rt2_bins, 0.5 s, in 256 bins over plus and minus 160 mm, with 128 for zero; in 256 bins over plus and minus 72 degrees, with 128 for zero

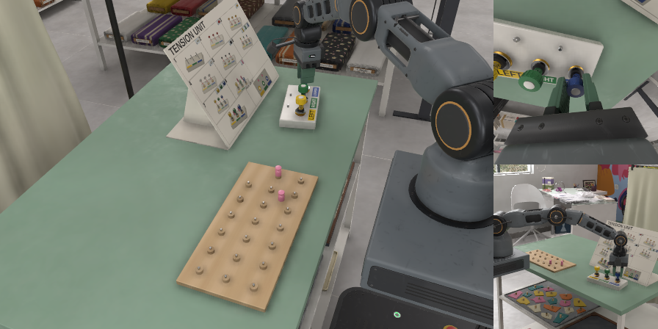R 483 -466 77, 0 0 -100, 56 -83 0, 25. Base. Camera 153 664 701, 33 -70 -63, -92 -40 -4

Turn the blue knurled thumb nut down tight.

0 128 128 128 128 128 29 202 128 128 128
